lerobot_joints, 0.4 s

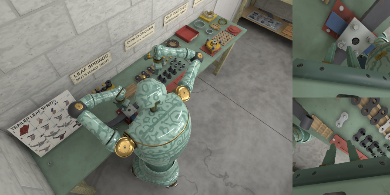R joints 127 74 -92 126 156 -130 49, 382 -326 244, 0 0 -100, 79 -62 0, 31. L joints 129 16 -113 122 -94 76 -172, 369 37 137, -1 0 -100, -92 -39 1, 29. Torso joints 249. Base. Camera -188 339 1268, 38 -37 -85, -70 -72 0
{"right_j1.pos": 126.8, "right_j2.pos": 74.3, "right_j3.pos": -91.8, "right_j4.pos": 125.8, "right_j5.pos": 156.2, "right_j6.pos": -130.4, "right_j7.pos": 49.2, "right_grip.pos": 28, "left_j1.pos": 129.2, "left_j2.pos": 16.4, "left_j3.pos": -112.7, "left_j4.pos": 121.5, "left_j5.pos": -94.4, "left_j6.pos": 76.5, "left_j7.pos": -172.4, "left_grip.pos": 26, "t1.pos": 249.1, "forward.pos": 0.0, "left.pos": 0.0, "turn_left.pos": 0.0}

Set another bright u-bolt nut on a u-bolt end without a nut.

{"right_j1.pos": 126.8, "right_j2.pos": 74.3, "right_j3.pos": -91.7, "right_j4.pos": 125.8, "right_j5.pos": 156.2, "right_j6.pos": -130.4, "right_j7.pos": 49.2, "right_grip.pos": 28, "left_j1.pos": 136.6, "left_j2.pos": 31.1, "left_j3.pos": -119.5, "left_j4.pos": 128.1, "left_j5.pos": -92.4, "left_j6.pos": 76.6, "left_j7.pos": -156.3, "left_grip.pos": 26, "t1.pos": 249.1, "forward.pos": 0.2, "left.pos": 0.1, "turn_left.pos": 0.0}
